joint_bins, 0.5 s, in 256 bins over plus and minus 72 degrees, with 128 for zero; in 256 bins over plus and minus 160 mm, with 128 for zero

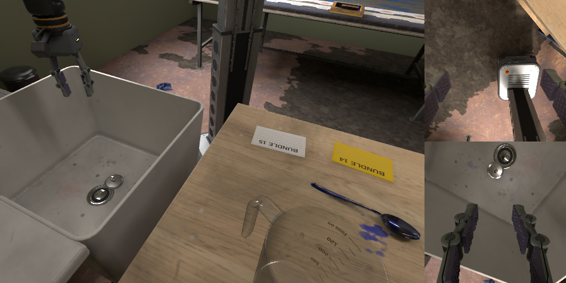R joints -39 77 70 95 -47 -11, 270 -643 395, 4 -1 -100, -26 -96 0, 44. L joints 50 0 53 0 -104 0, 642 216 557, 0 0 -100, 0 -100 0, 106. Torso joints 933. Camera 883 -523 717, -67 29 -68, 36 93 5

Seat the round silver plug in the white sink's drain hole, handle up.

135 122 125 121 124 127 106 127 128 127 128 130 128 255 100
